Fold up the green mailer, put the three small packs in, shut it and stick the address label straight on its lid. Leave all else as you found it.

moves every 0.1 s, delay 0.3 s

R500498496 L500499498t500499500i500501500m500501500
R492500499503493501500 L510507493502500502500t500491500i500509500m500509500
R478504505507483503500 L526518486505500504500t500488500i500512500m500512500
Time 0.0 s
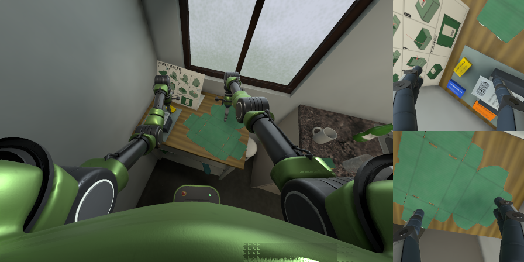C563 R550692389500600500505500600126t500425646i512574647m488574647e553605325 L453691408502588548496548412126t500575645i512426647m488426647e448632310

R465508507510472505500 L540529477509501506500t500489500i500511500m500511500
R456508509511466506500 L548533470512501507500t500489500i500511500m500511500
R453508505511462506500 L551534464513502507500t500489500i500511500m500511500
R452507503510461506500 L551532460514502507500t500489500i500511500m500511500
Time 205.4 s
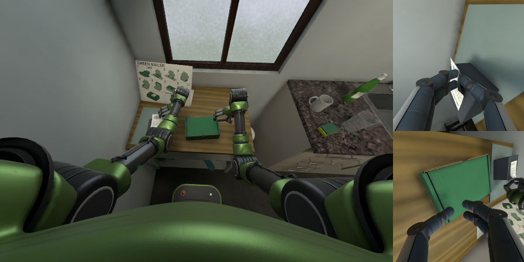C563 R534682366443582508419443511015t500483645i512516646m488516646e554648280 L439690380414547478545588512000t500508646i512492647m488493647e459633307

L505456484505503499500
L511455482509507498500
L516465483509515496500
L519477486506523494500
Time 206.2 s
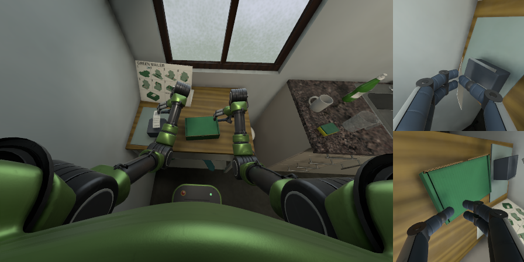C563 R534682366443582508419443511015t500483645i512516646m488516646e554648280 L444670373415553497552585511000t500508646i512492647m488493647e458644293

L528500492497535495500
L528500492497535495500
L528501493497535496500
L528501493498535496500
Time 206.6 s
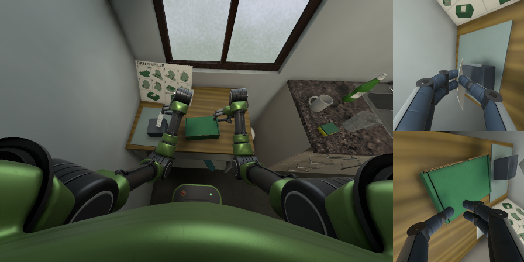C563 R534682366443582508419443511015t500483645i512516646m488516646e554648280 L452669371424559527558581489000t500508646i512492647m488493647e457649282

L527501493498535497500
L527500493498535497500
L527500493498536498500
L527500494499536498500
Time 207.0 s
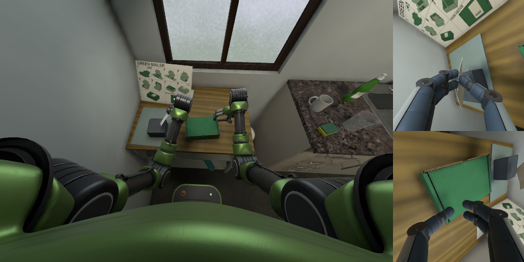C563 R534682366443582508419443511015t500483645i512516646m488516646e554648280 L461670370441563551553577465000t500508646i512492647m488493647e455652274

L527501494500536498500
L527501494500536498500
L527501494500536498500
L527501495500536498500
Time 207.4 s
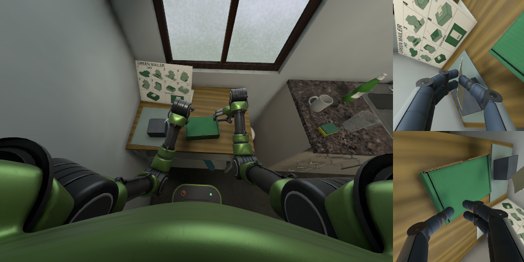C563 R534682367443582508419443511015t500483645i512516646m488516646e554648280 L470670369466565568538575446000t500508646i512492647m488493647e453654267

L526501495500536499500
L526501496500535499500
L526501495500536499500
L527501495500536498500
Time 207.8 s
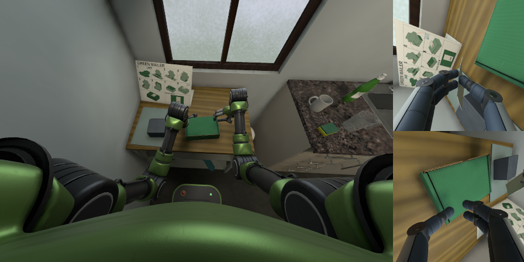C563 R534682367443582508419443511015t500483645i512516646m488516646e554648280 L479671368495566575517575436000t500508646i512492647m488493647e451655263

L526501496500536498500
L526500496501535498500
L526501497504535497500
L526501496506535496500
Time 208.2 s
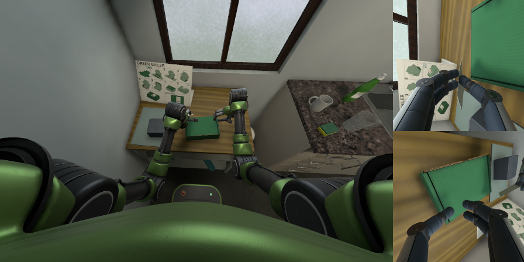C563 R534682367443582508419443511015t500483645i512516646m488516646e554648280 L488671366524566571492575434000t500508646i512492647m488493647e450655262

L526501496508535496500
L526501496510534496500
R498502495 L526501497511534495500
R495506491500499500500 L526502497511534495500
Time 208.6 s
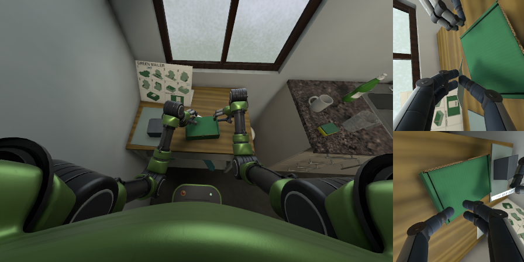C563 R534682367443582508419443511015t500483645i512516646m488516646e554648280 L497672365551562560472578444000t500508646i512492647m488493647e450655264

R493509488 L526502497512534495500
R493510487500498500500 L525502497512532496500
R495507490 L518501498509523497500
L511500498
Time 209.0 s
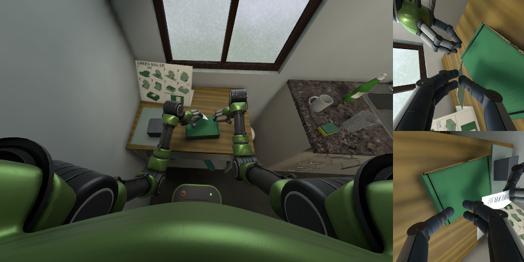C563 R534683365443582508419443511015t500483645i512516646m488516646e554649279 L506672364573553543459584466000t500508646i512492647m488493647e450654266

hold
hold
R499499499 L500499499501501500500
hold
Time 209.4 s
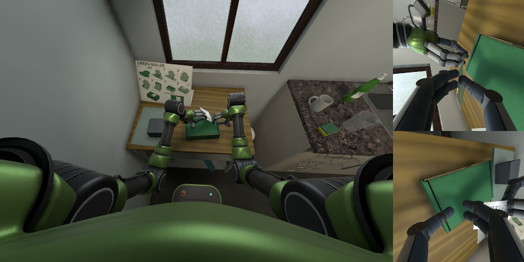C563 R532685363443582507419443510015t500483645i512516646m488516646e554650276 L511673364583547529456588484000t500508646i512492647m488493647e451653269

hold
hold
L497510493
L494521488
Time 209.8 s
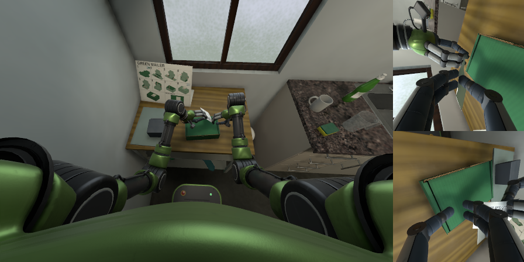C563 R532685363443582507419443510015t500483645i512516646m488516646e554650276 L512672364583547529455588485000t500508646i512492647m488493647e451653270

L490530483
L488533481
L487533480
L487533480
L489529482
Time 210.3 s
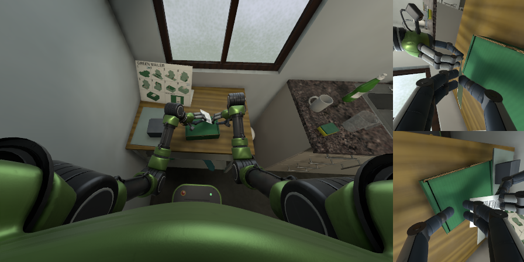C563 R532685362443582507419443510015t500483645i512516646m488516646e553650276 L510677361584547528455588485000t500508646i512492647m488493647e450654266

L491525485
L494516489
L497509494
hold
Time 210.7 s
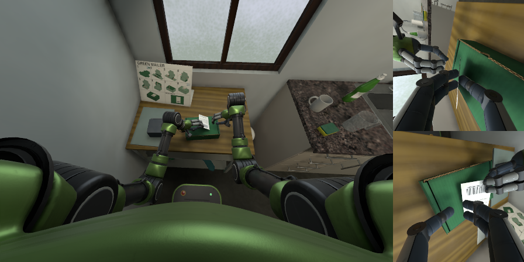C563 R532685363443582507419443510015t500483645i512516646m488516646e554650276 L506687356584547529455588485000t500508646i512492647m488493647e448656259

hold
hold
hold
L501499499500498500500
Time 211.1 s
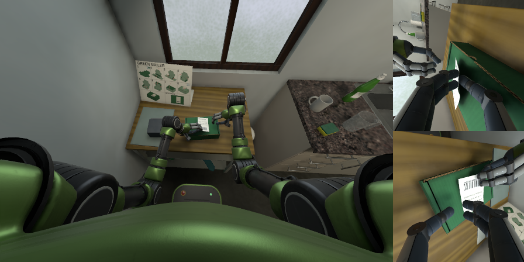C563 R532685363443582507419443510015t500483645i512516646m488516646e554650276 L505692353584547529455588485000t500508646i512492647m488493647e447656256

L503499498500496500500
hold
hold
hold
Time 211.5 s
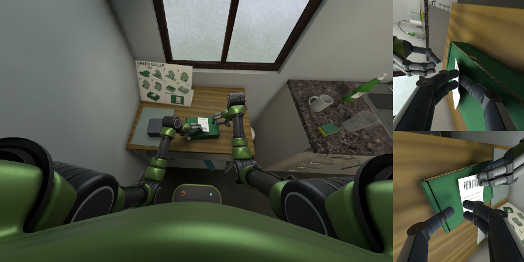C563 R532685363443582507419443510015t500483645i512516646m488516646e554650276 L505692353583547529455588485000t500508646i512492647m488493647e447656256

L500499499
hold
hold
R486500509
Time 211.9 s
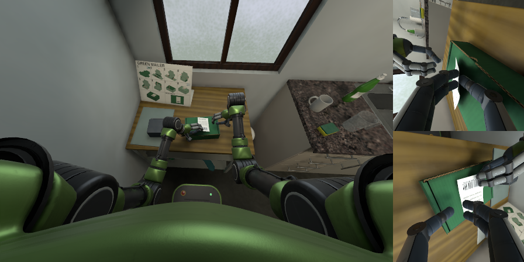C563 R532685363443582507419443510015t500483645i512516646m488516646e553650276 L506692353582547531456588483000t500508646i512492647m488493647e447656255

R471501520
R459502529
R454503532
R457504528
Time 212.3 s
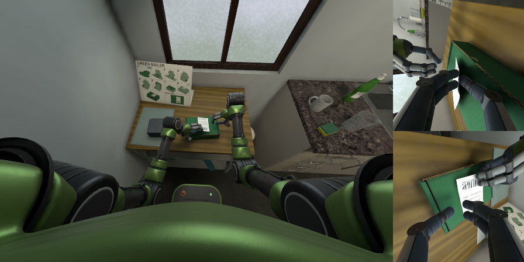C562 R530685364443582507419443510015t500483645i512516646m488516646e553650277 L506692353582547531456588483000t500508646i512492647m488493647e447656255

R463505522
R475504513
R486504507
R495507502
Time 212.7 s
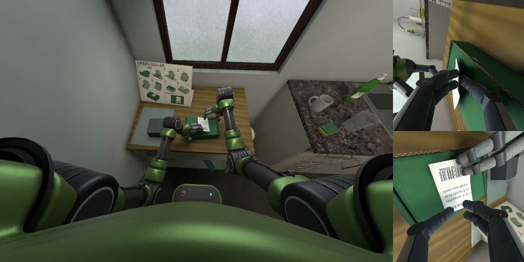C563 R517687373443582507419443510015t500483645i512516646m488516646e549645286 L506692353582547531456588483000t500508646i512492647m488493647e447656254

R499513500
R500519499
R500520499
R500515499
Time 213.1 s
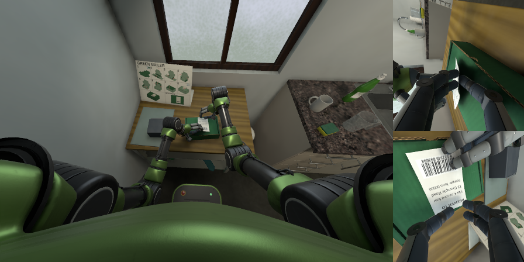C563 R512689376443582507419443510015t500483645i512516646m488516646e546643289 L506692353582547531456588483000t500508646i512492647m488493647e447656254

hold
Rt500496502
hold
R497502499
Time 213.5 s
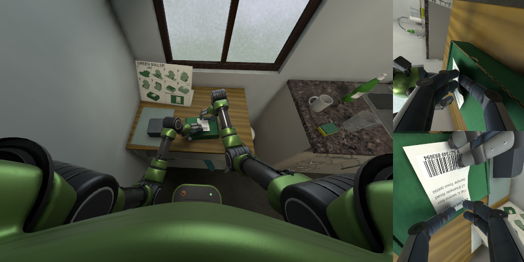C563 R512694376443582507419443510012t500487644i512516646m488516646e546643289 L506692353582547531456588483000t500508646i512492647m488493647e447656255

R494500500t500492503
R492499500t500491503
R491497500t500490503
R489493500t500490503
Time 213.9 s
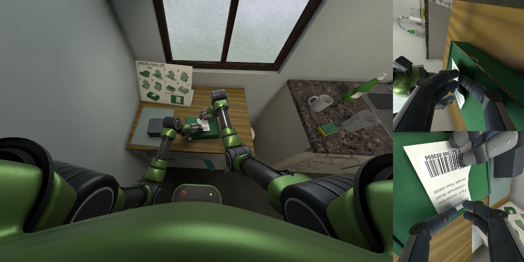C562 R512694376443582507419443510010t500488643i512516646m488516646e546643289 L506692353582547531456588483000t500508646i512492647m488493647e447656255

R490488497500500501500t500491503
R502488484501500507500t500493503
R516491472501500512500
R520494472501500512500t500503499
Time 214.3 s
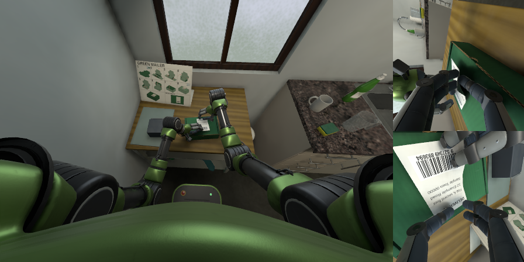C562 R510692377443582507419443510017t500482645i512516646m488516646e545643290 L506692353582547531456588483000t500508646i512492647m488493647e447656255

R515497480t500506498
R507502491
R502509497
R500514499
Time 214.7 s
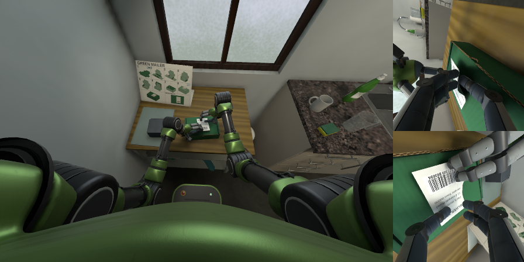C563 R513690370436576508425435510021t500478647i512516646m488516646e548647283 L506692353582547531456588483000t500508646i512492647m488493647e447656255

R500515499t500501500
R500511499
R500507498
Rt500495502
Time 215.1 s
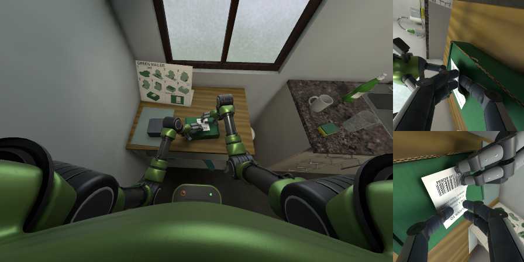C563 R514692369434575508426433509015t500483645i512516646m488516646e550648281 L506692353582547531456588483000t500508646i512492647m488493647e447656255

Rt500493502
Rt500492503
Rt500490503
hold
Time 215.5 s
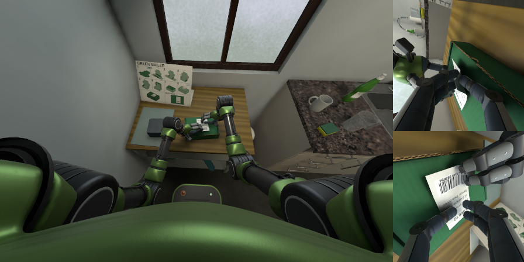C562 R514694369434575508426433509010t500489643i512516646m488516646e550648281 L506692353582547531456588483000t500509646i512492647m488493647e447656255

Rt500488504
Rt500488504 L500498499i500501500
Rt500487504 L502494500t500499500m500501500
Rt500486504 L505490501t500501500i500499500m500499500
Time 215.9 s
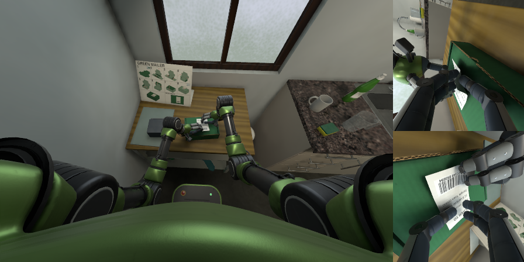C562 R514694369434575508426434509011t500488643i512516646m488516646e550648281 L506692353582547531456588483000t500509646i512492647m488493647e447656255

Rt500485504 L505488501t500503500i500498500m500497500
L505490502t500504500i500497499m500495500
Rt500484504 L503493501t500504499i500495499m500494500
Rt500484505 L501496500t500511499i500488500m500488500
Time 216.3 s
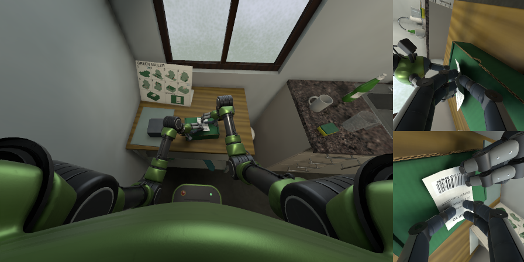C562 R514694369434575508426433509012t500487644i512516646m488516646e550648281 L507690354582547531456588483001t500510647i512491647m488494647e447656255

Rt500483505 L494498497t500516498i500486500m500485500
Rt500482505 L488498494t500515498m500488500
L482498493t500511498i500494500
Rt500482504 L479497492
